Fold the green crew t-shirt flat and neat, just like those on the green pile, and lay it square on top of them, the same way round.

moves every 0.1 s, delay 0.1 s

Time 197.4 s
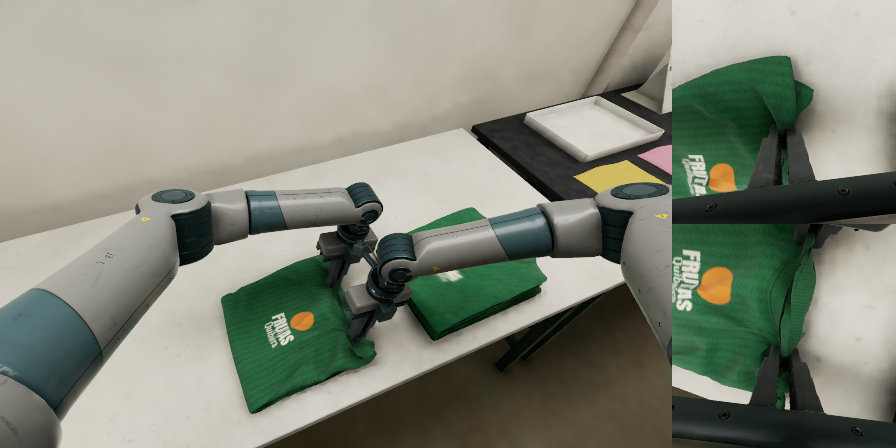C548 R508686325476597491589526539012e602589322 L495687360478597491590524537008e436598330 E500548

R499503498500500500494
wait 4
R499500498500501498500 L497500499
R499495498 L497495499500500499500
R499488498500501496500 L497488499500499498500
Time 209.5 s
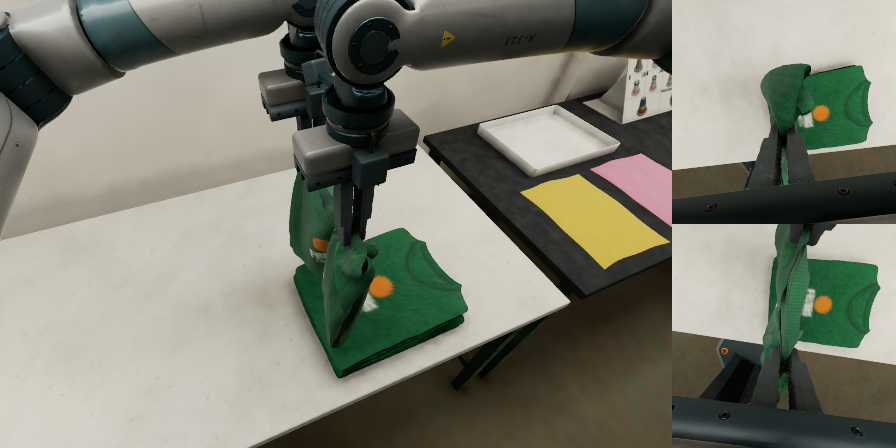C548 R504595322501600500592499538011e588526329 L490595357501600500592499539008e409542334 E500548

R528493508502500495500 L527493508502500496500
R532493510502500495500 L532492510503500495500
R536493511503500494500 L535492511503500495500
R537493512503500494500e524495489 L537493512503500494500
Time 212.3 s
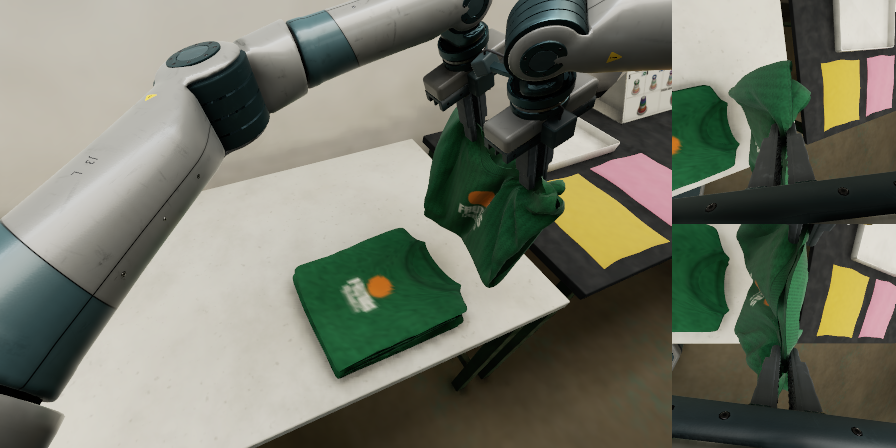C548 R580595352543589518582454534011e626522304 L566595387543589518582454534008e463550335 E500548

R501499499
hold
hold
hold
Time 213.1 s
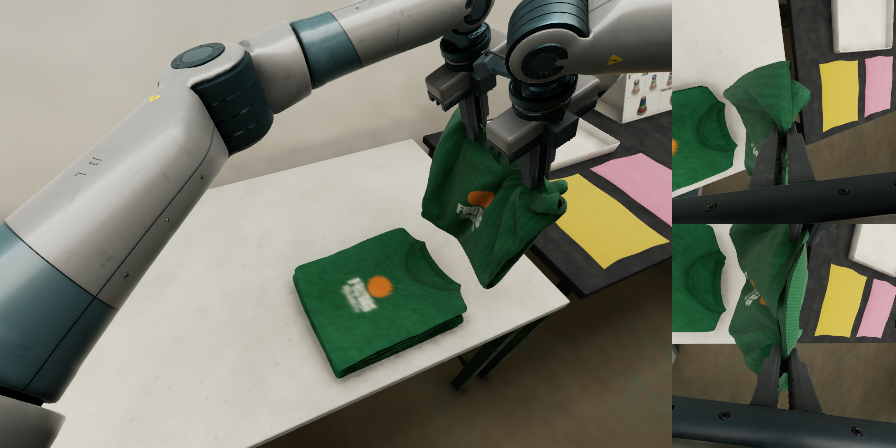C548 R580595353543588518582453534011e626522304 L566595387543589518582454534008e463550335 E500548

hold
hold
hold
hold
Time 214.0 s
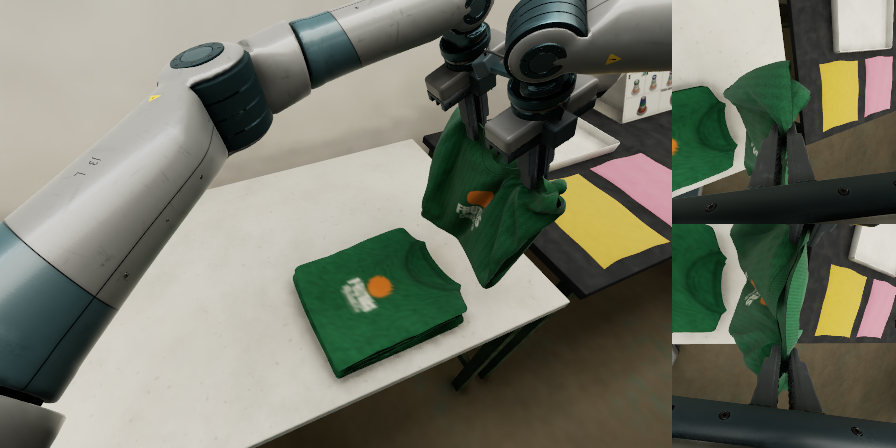C548 R580595353543588518582453534011e626522304 L566595387543589518582454534008e463550335 E500548

R505503504501499497500 L504504504501501496500
R507506507502500496500 L506506506501500495500
R508509508502500495500 L507510507502500495500
R507513508502500495500 L507513507502500495500
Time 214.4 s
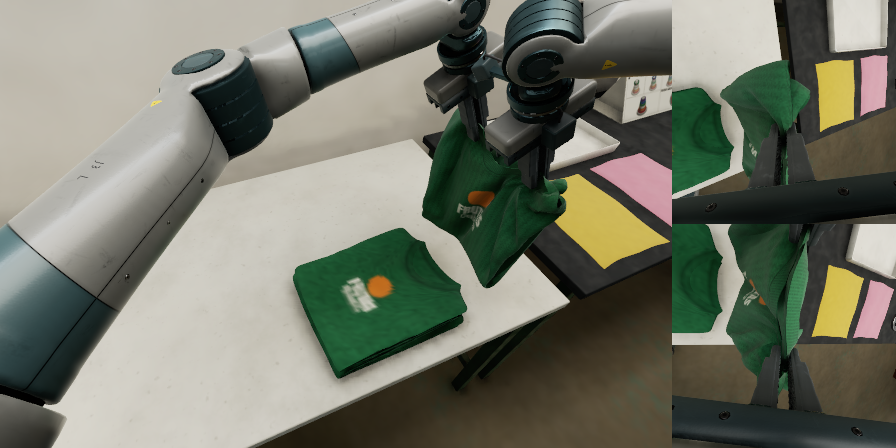C548 R582597355546587519580450534011e626523305 L568597389546587518580450533008e463553335 E500548

R505518505502500496500 L505518505502500496500
R502522502502500497500 L502522502502500497500
R500526500 L500526500
R499529499501500498500 L499529499501500498500
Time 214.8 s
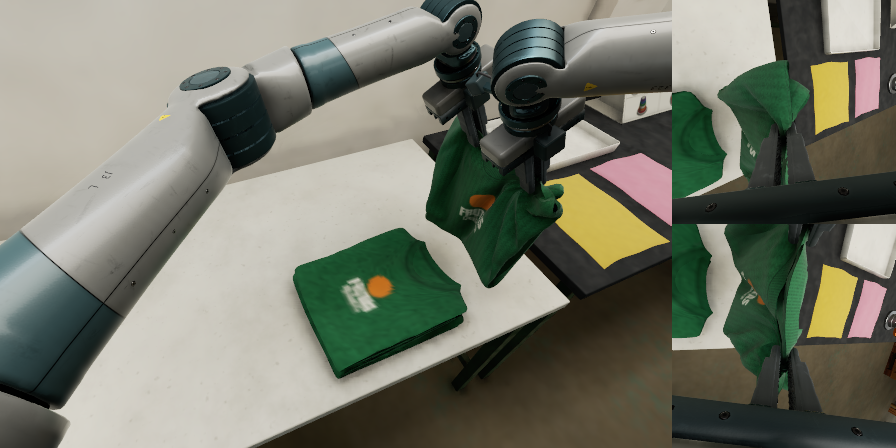C548 R584603357549585521578447533011e625527307 L570603391550584520578446532008e462558335 E500548

R499527498 L499527499
R498523498 L498523498
R495515497 L495515497
R491509495 L491509494
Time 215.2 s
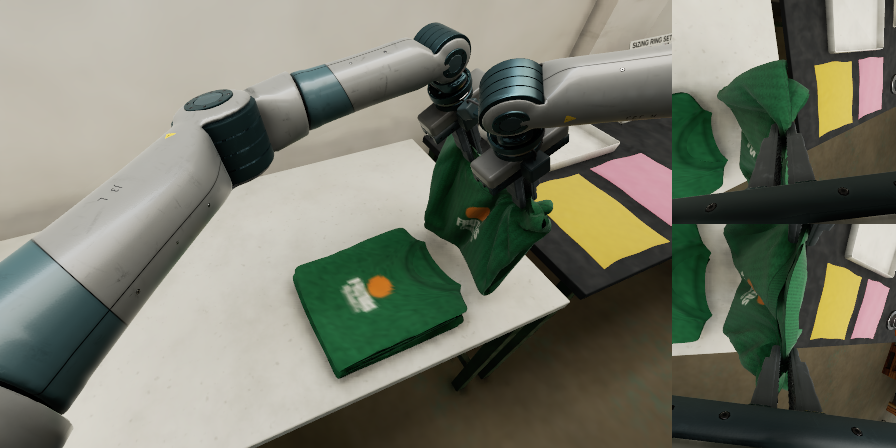C548 R584612356550584521577446532011e624532309 L570612391551584520577445532008e461564335 E500548

R484504492 L484504492
R477502489e484498512 L478502489e476503504
R471501487 L471501487
R468500486 L468501485
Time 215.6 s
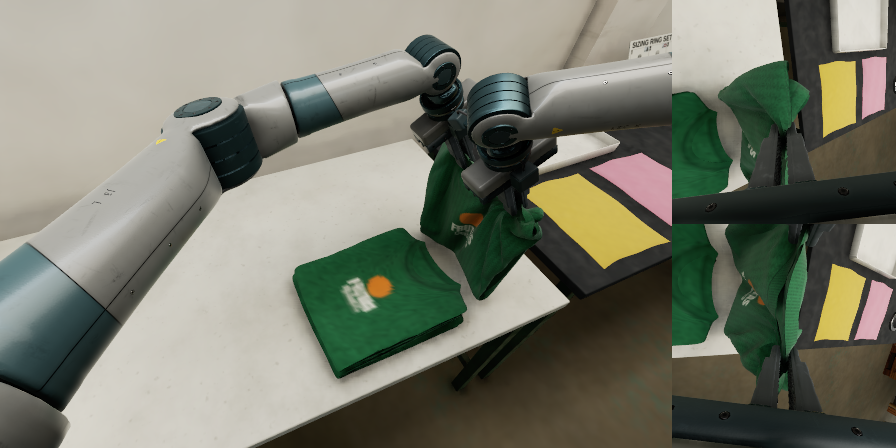C548 R579614354550584521577446533011e620531313 L565614389551584521577445532008e453565336 E500548

R467500485 L467500485
R468500484 L467500485
R470500485 L469499485
R472499486 L471499486
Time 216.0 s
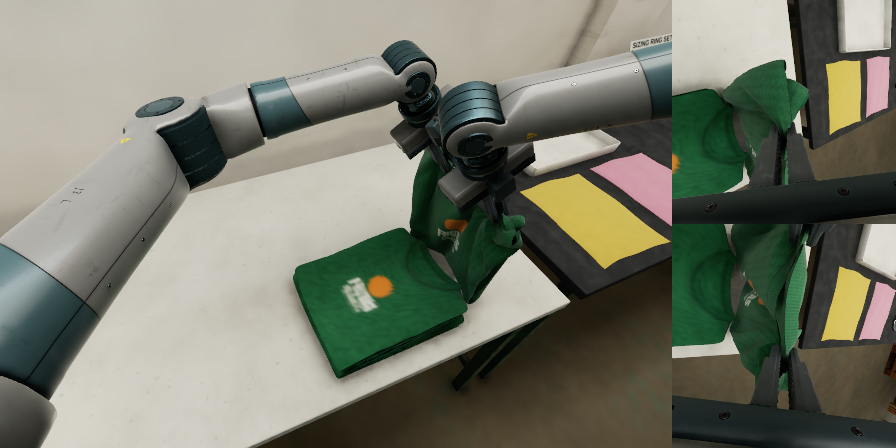C548 R569614350550584521577445532011e613531318 L555614384551583521577445532008e441566337 E500548

R472498487e472491514 L472499487500500499500
R472498487e470482512 L473499487
R472497487500500499500e468483512 L473498487
R473497487e470490512 L473497487
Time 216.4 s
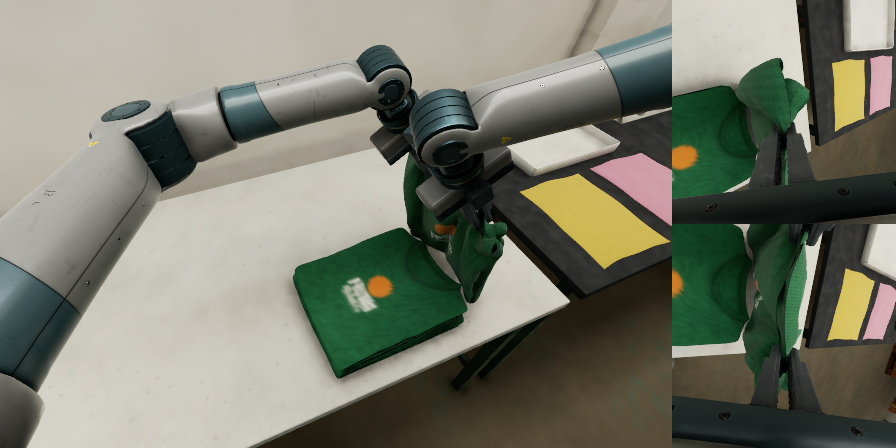C548 R561614346550584521577445533011e603527322 L546615380551583521577444532008e431568337 E500548

R473497487501500499500e472496512 L473497487500500499500
R474498488501500499500e472498512 L473498488
R474499488 L474499488
R474499488500500499500 L475499488500500499500
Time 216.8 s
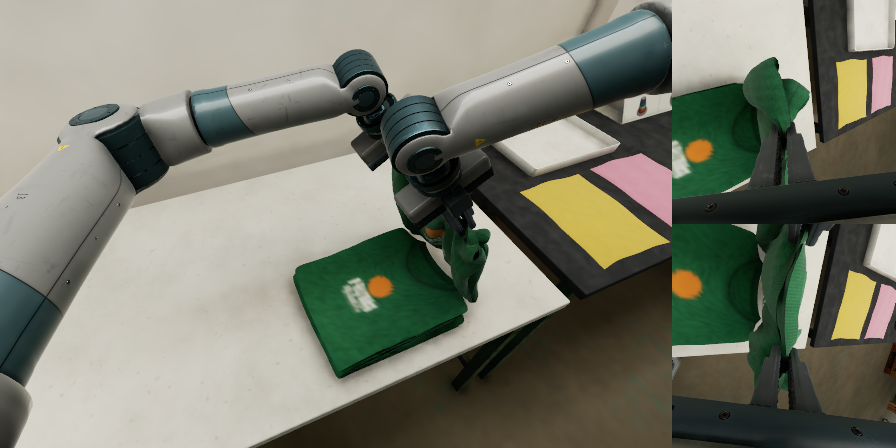C548 R552614342551583522577444532011e595525326 L538614377552583521576444532008e421568336 E500548

R475500488500500499500 L475501488
R476503488 L475503488
R476506488e469497508 L476506488
R476510488e465493507 L477510489e475506493
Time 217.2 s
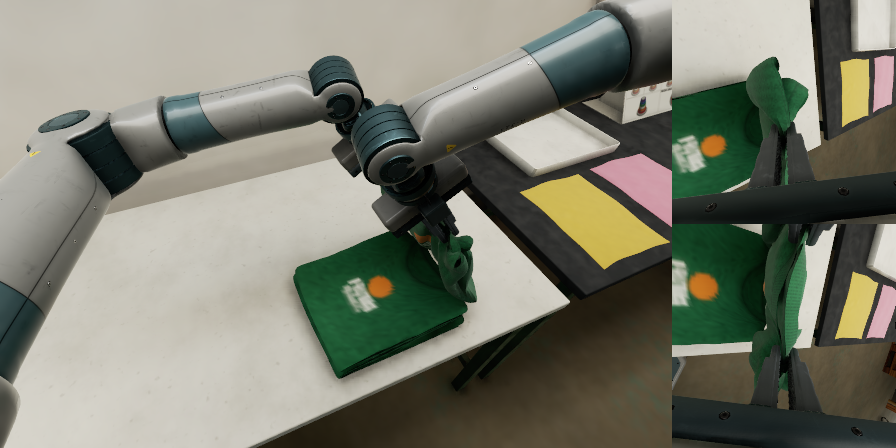C548 R544615339552583522576444532011e586526329 L530615373552582522576443532008e413570335 E500548

R477512489501500499500e465495507 L477513489501500499500
R477514489e467502508 L477514489
R478516489 L477516489
R478517489 L478517489
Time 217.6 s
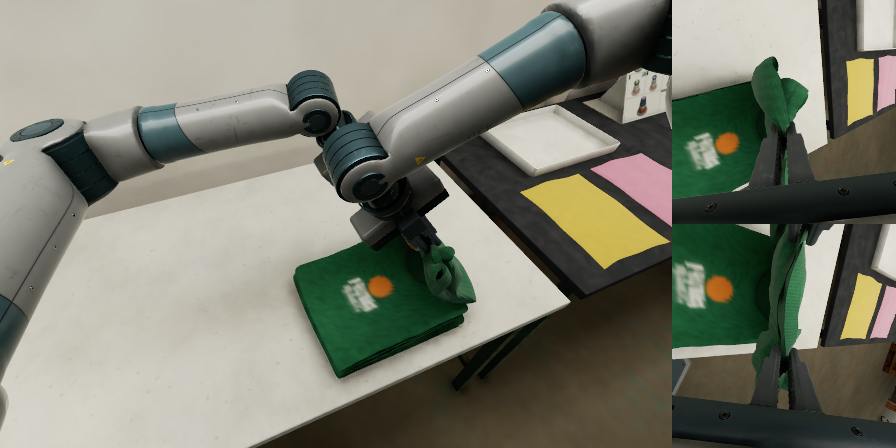C548 R537619336552582522576443532011e575525332 L523619370553582522576443532008e405572332 E500548

R479517489 L479517489
R479516489500500499500 L479517490500500499500
R479515489 L480515490
R479515489 L479515490
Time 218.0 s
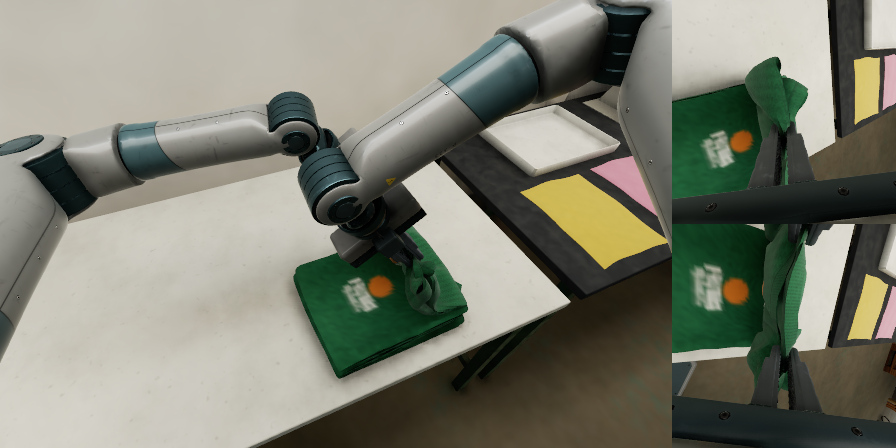C548 R530625333553582522576443532011e566530334 L516625367553582522575442532008e397576329 E500548

R479516489501500499500 L479515489500500499500
R480516490 L480516489
R480516490501500498500 L480517489501500498500
R480516490 L481517490
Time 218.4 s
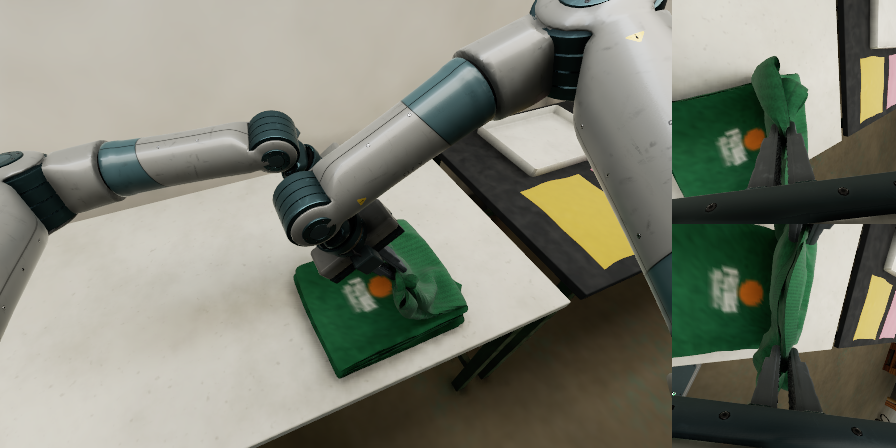C548 R523630330554581522575442531011e557535336 L509630364554581522575442532008e390580325 E500548

R481517490501499498500 L480517490501500498500
R481517490 L481517490
R481518490501500499500 L482517491501500498500
R482518490501500499500 L482518491
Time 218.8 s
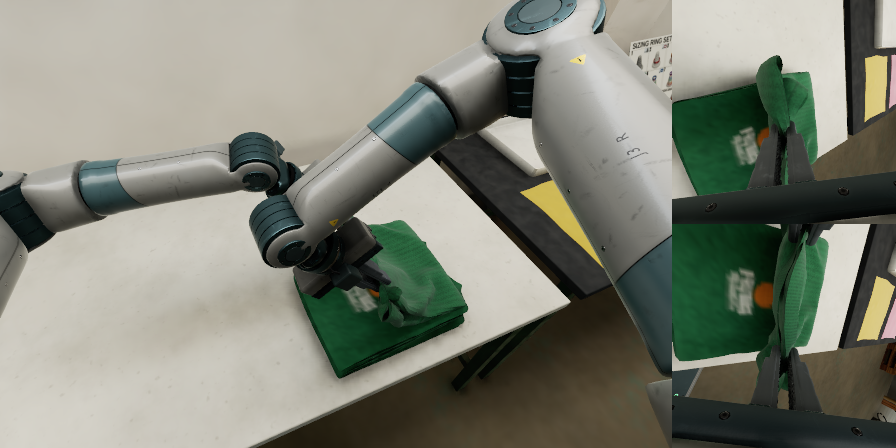C548 R517636327555580523574440531011e548540336 L503636362556580523574440531008e384584320 E500548

R482518490501500498500 L482518490501500498500
R482518490 L482519490501500498500
R482519491501500498500 L483519491501500498500
R483519491 L483519491501500498500
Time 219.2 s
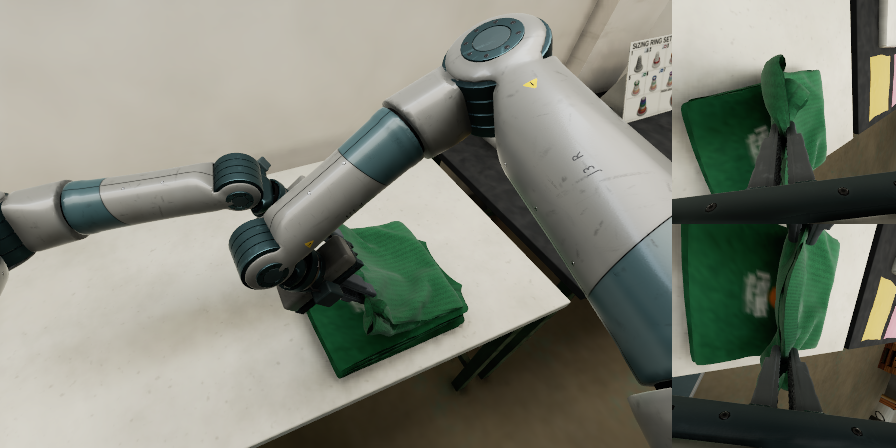C548 R511642324557579524573438531011e539547336 L496643359557578524572438530008e377588314 E500548

R484520491501500498500 L484519491501500498500
R484519491502500498500 L484520491501500498500
R484520491 L485520491501500498500
R484520492501499498500 L484521492501500498500
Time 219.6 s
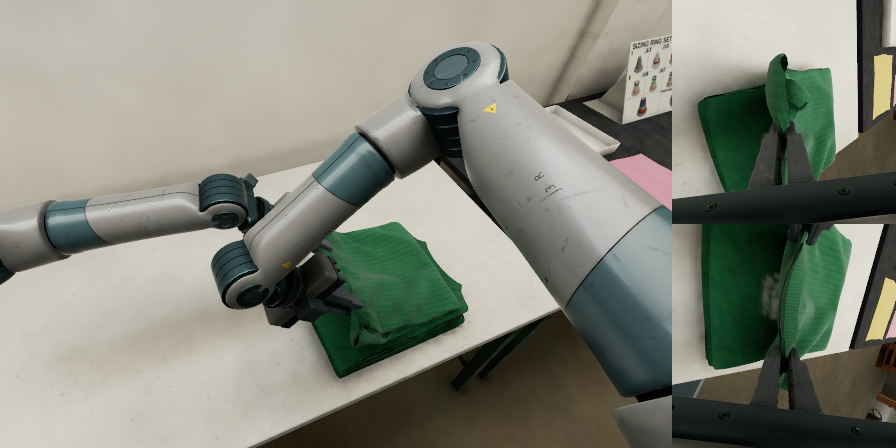C548 R505649322559577524571436530011e530553334 L491649356559577524571436530008e372591308 E500548

R485521492501499498500e480526494 L485521492501500498500
R485521492e483528494 L485521492501500498500
R485521492501500499500e482526493 L486521492501500498500
R486520492501500499500 L486521493501500498500
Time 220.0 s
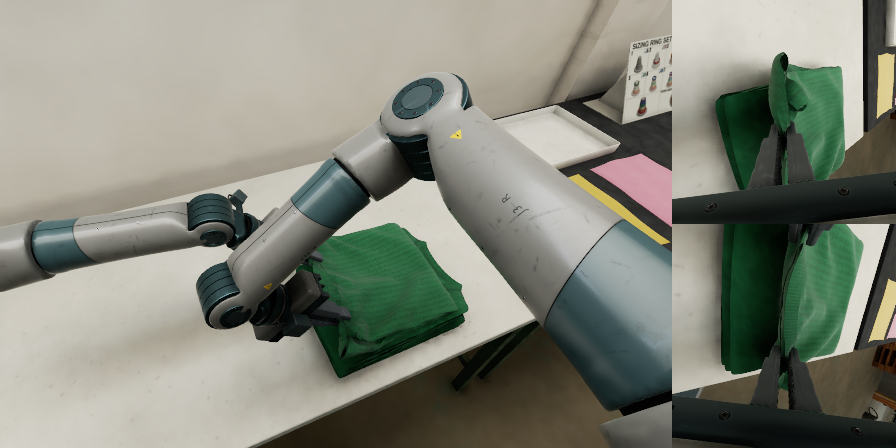C548 R500656320560576525570435530011e524562333 L486656354561575525570434529008e368594303 E500548

R487519493501500499500 L487520493
R489518493501500499500 L488518494
R491516494 L490515494501500499500
R492513495 L492513495
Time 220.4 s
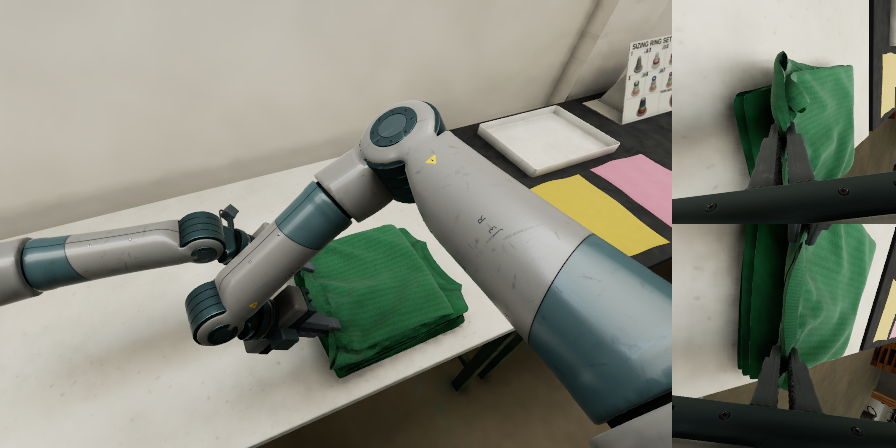C548 R496662318561575526569433529011e519567330 L481663353562574525569433529008e365597299 E500548

R494510496 L495510496
R496507497 L496507497
R498505497 L498504498
hold
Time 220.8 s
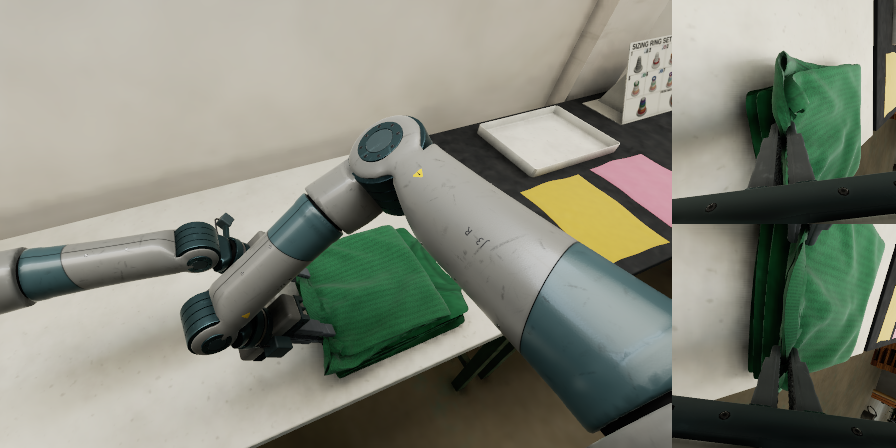C548 R493666317561575526569433529011e517570329 L479667352562574526568433528008e364598297 E500548

hold
hold
R501499499500500499500
hold
hold
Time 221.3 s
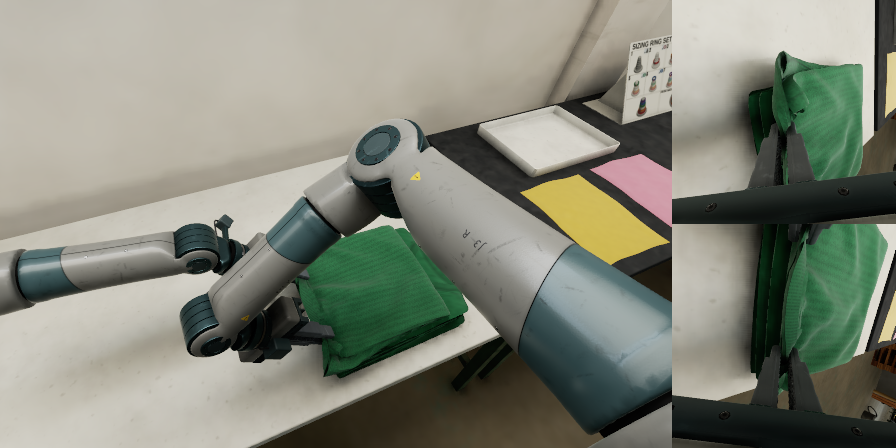C548 R493667317562574526569433529011e516570329 L479667352562574526568433528008e364598297 E500548

hold
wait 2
R502499499 L503499499
R503499499
hold
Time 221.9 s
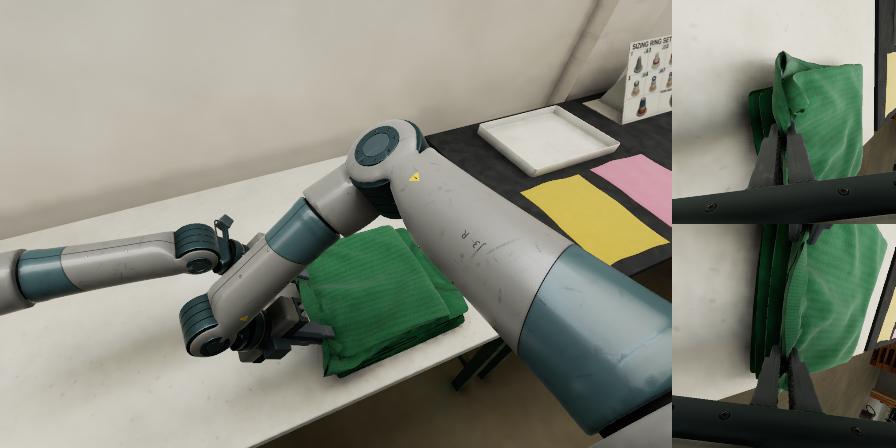C548 R493667317562574526568433529011e516570329 L479667352562574526568433528008e364598297 E500548

hold
R501499499
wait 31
R501499499501500500540 L501499499500500500540
R501499499500500500540 L501499499500500500540
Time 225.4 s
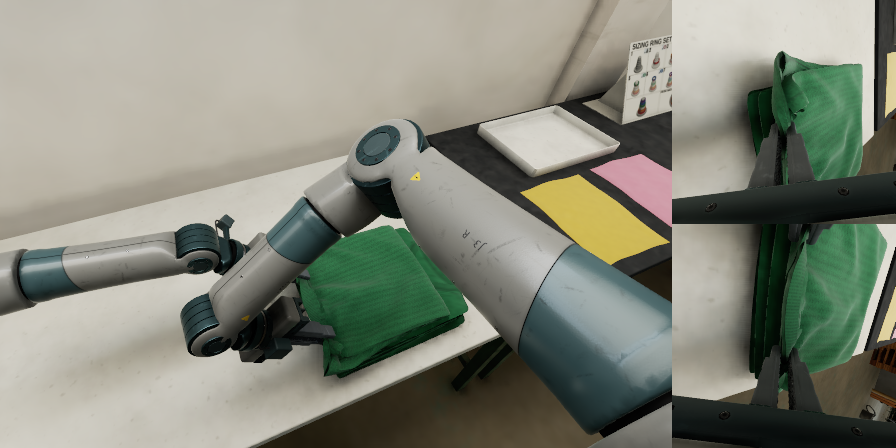C548 R494667317562574526568433529011e517570329 L479667352562574526568433528008e364598297 E500548

R501499499500500500540 L501499499500500500540
R501499499500500500528 L501499499500500500529
hold
hold
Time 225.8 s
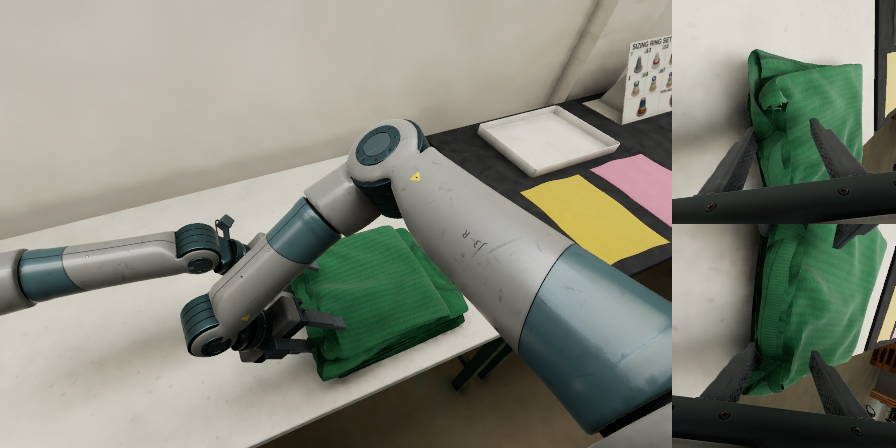C548 R494666317562574526568433529075e517570329 L479667352562574525568433528075e364598297 E500548

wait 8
L501498498
R498497498 L498495497
R495495497500500501500 L495492496500499501500
R491490496500500502500 L491488495500499502500
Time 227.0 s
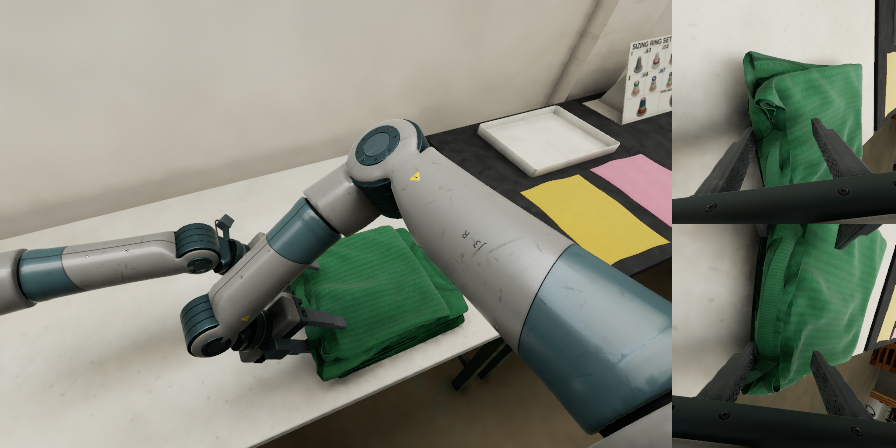C548 R493666317562574526568433529075e516570329 L479667351562574525568433528075e363597296 E500548

R489487495499500503500 L489486495499500503500
R489485494499500504500 L489484496499500504500
R491484494498500505500 L489483497498500505500
R494483495498500505500 L491483498498500505500
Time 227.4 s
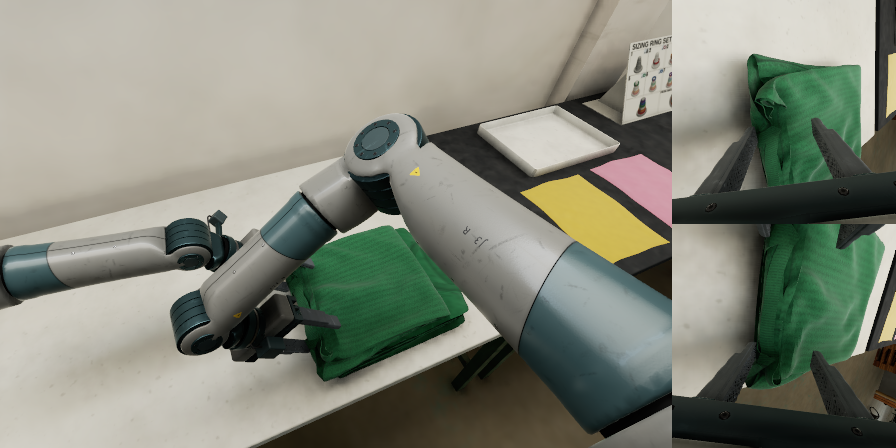C548 R490662315559576525571436529075e516567329 L475662350560576525570435529075e361593296 E500548

R496482495497500506500 L494481499497500506500
R497481495497500508500 L495481500496500508500
R498480495496500510500 L496480501496500510500
R500479496495500511500 L497480502495500512500
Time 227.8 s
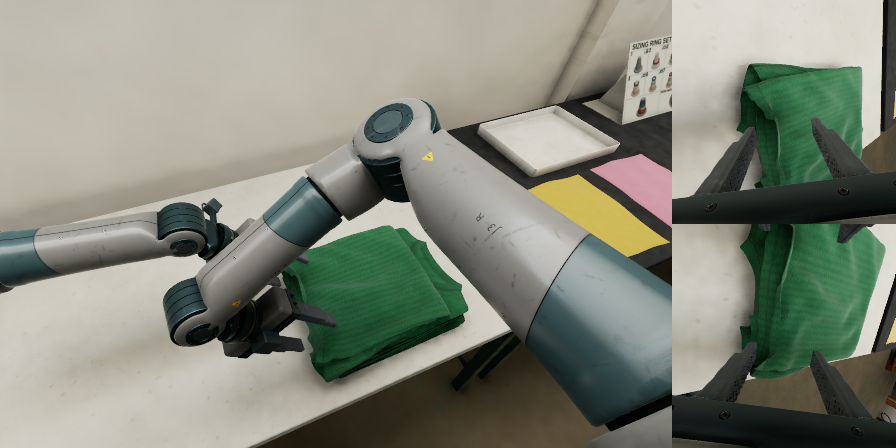C548 R488657314553581523575442531075e521562331 L473657350554581523575441532075e361588300 E500548

R500479496495500512500 L498480502495500512500
R501482496495500511500 L498482502495500512500
R501485497496500510500 L499485502496500510500
R501491497 L499490501
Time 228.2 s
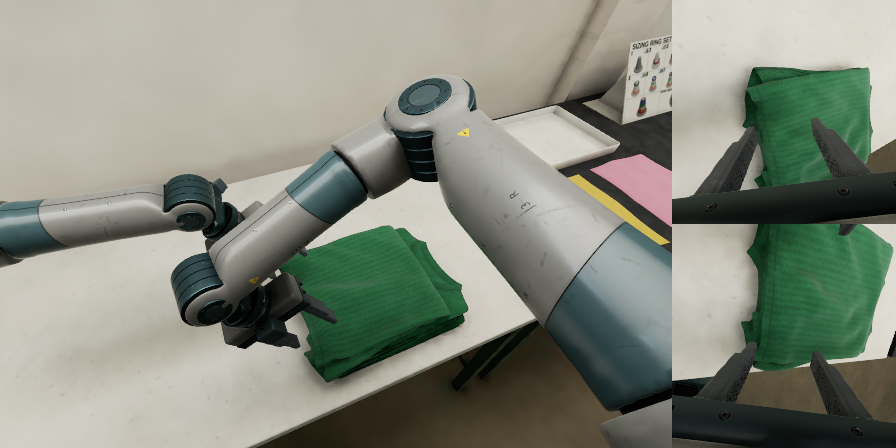C548 R487651313542589518582454534075e530557334 L471651351543588518581453534075e366582306 E500548

L500494500
hold
hold
hold
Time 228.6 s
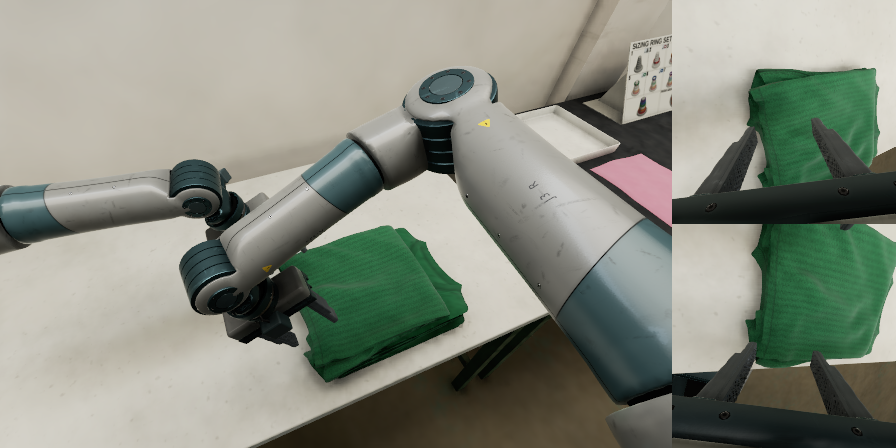C548 R487649313539591517584458535075e532557335 L471649352540590517583457535075e367581308 E500548

hold
hold
hold
hold
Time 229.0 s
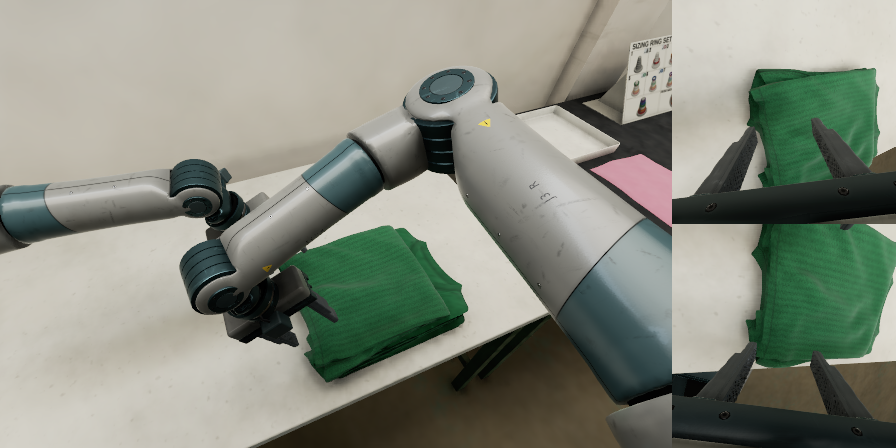C548 R487649313539591517584458535075e532557335 L471649352539590517583457535075e367581308 E500548

hold
R503499499499500501460 L502499500499501502460
R505499499498501503460 L503499501498501504460
R508500499497501505460 L505499504497501506460
R510500499497500507461 L508500506497500508465
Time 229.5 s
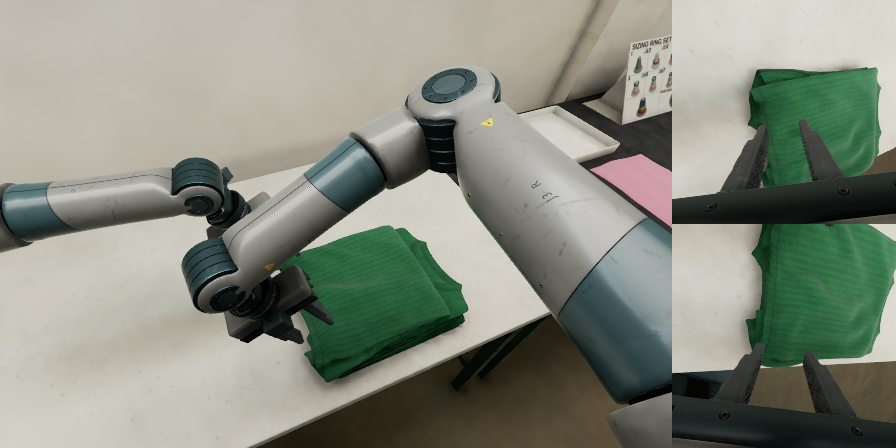C548 R488649313537591515584460535030e536557336 L472649352538591515584459535035e369580310 E500548

R512501499497500509500 L509501507497500509500
R513501498496500510500 L510501507496500510500
R514502498496500510500 L510501507496500511500
R513503499496500511500 L510502507496500511500
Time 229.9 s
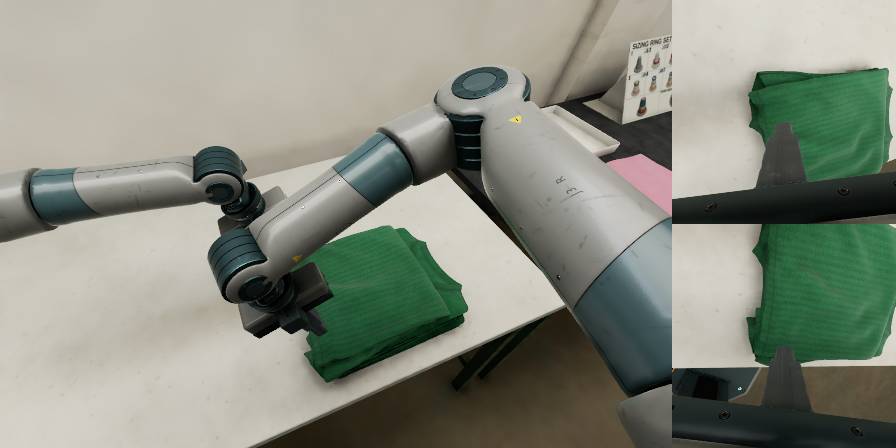C548 R492650312528595512588469537000e547557337 L474650355528595511588469536000e377578317 E500548

R513504499495500510500 L510503506496500511500
R513504500495500510500 L510503505496500510500
R512504500496500510500 L510504505496500510500
R511505501496500510500 L510505504496500510500
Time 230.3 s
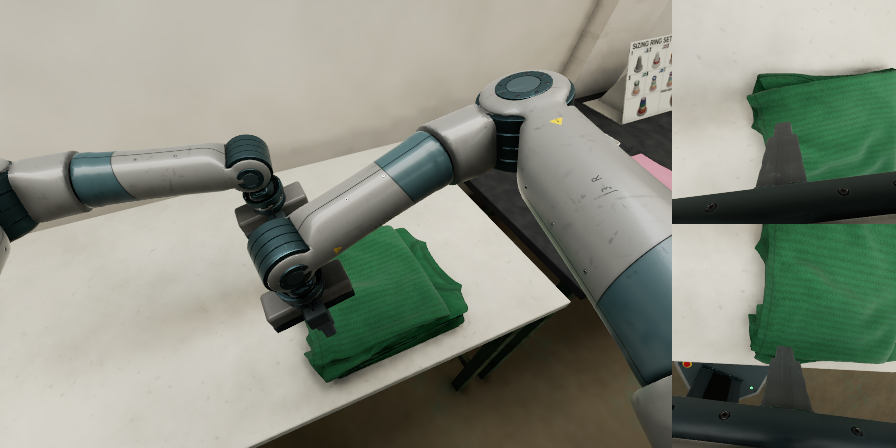C548 R495651312517598507591481538000e560560338 L477651357517598507591482538000e387577324 E500548

R511507502496500510500 L510507503496500510500e535495518
R511510502496500510500 L511509503496500510500
R511513502496500510500 L511512503496500510500
R511514502496500510500 L510514503497500510500
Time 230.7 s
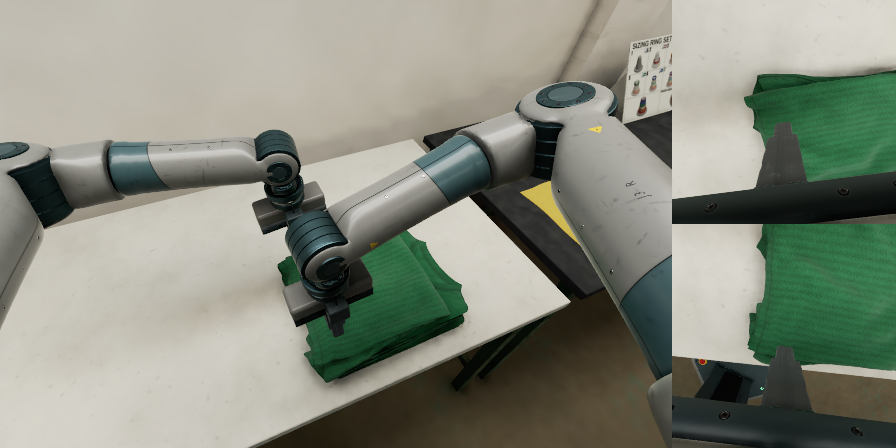C548 R499654313506600502592493539000e573563336 L480654358506600502592494538000e398575329 E500548

R510515502497500509500 L509515503497500509500
R508516501497500508500 L507516502497500508500
R505517501498500506500 L505517501498500506500
R503518500498500505500 L502517500499500505500
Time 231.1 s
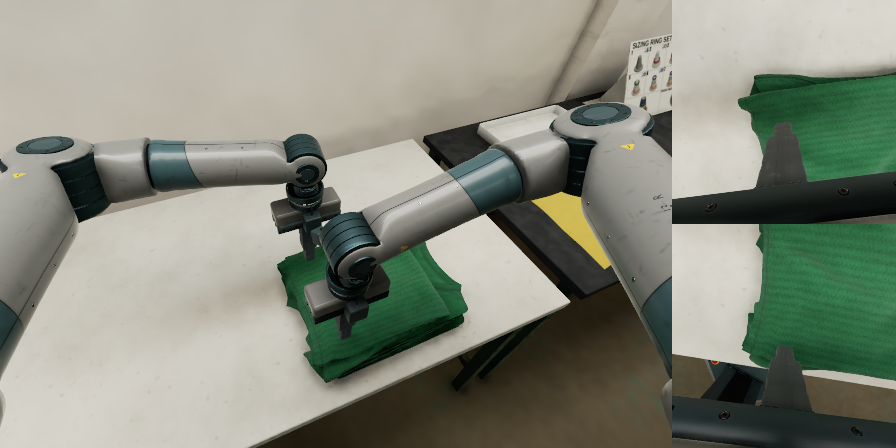C548 R501659314496600498592504539000e584569333 L482659359496600498592505538000e407577332 E500548

R500518499 L500518499499500504500
R499518498499500502500 L499517498
R497514498 L497514498
R496510498 L495510497
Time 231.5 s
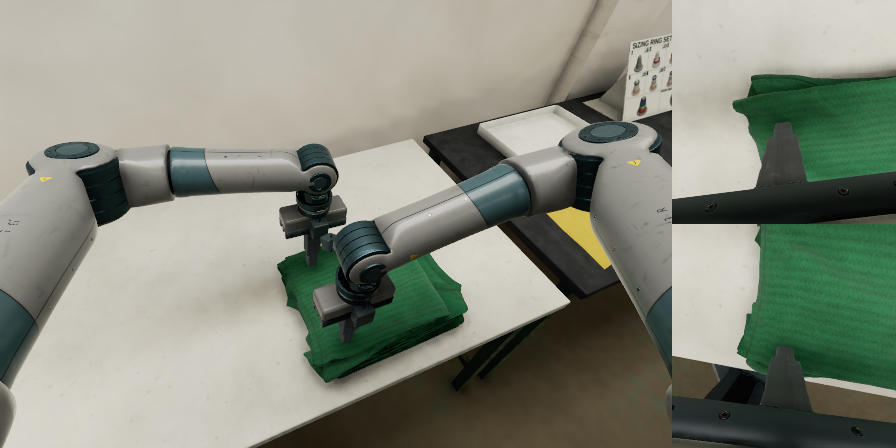C548 R502665314493600497592508539000e586574332 L483665359492600496592509538000e410580332 E500548

R492505496 L492505497
R489503494 L489503495
R486501493 L486501494501500499500
R484500493501501499500 L483500493
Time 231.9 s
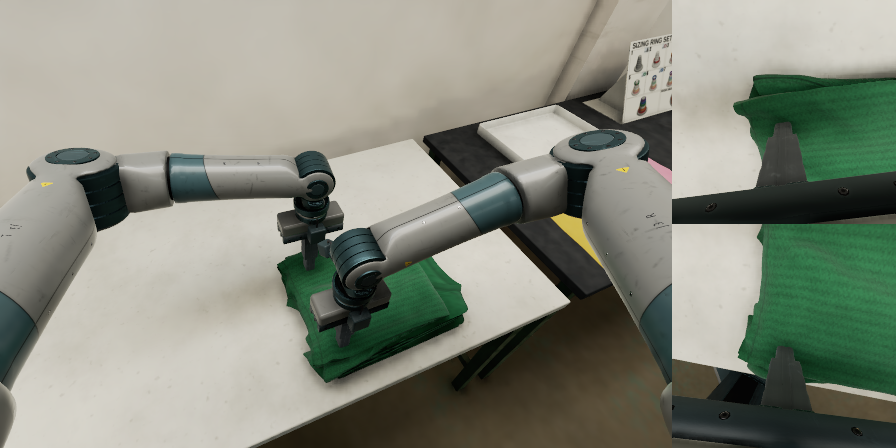C548 R499667313492600496592508539000e583576332 L480667359492600496592509538000e407581331 E500548

R482500492 L481500493501500499500
R481500491501500498500 L480500493501500498500
R481500491 L481500492
R482501492501500498500 L482500493500500498500
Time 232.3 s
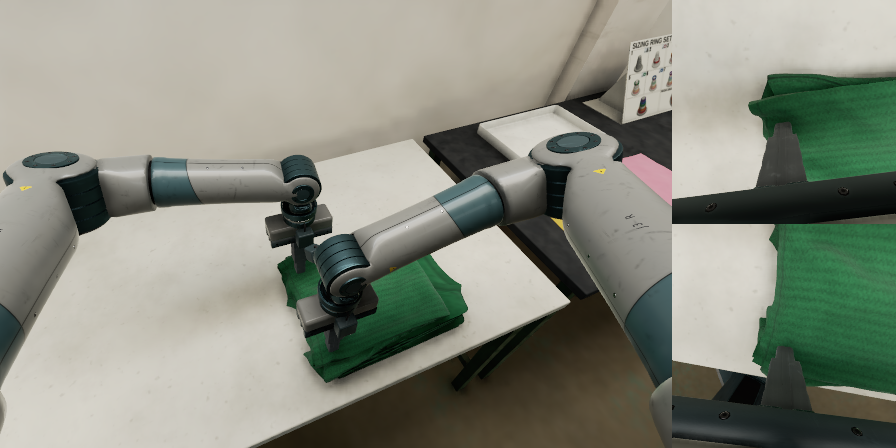C548 R494667311494600497592507538000e575577334 L474667357493600498592507538000e400581328 E500548

R483502492 L483501493
R484503492501500498500 L484503494500500498500
R485504492 L484504494501500498500
R485505492501500498500 L484505494
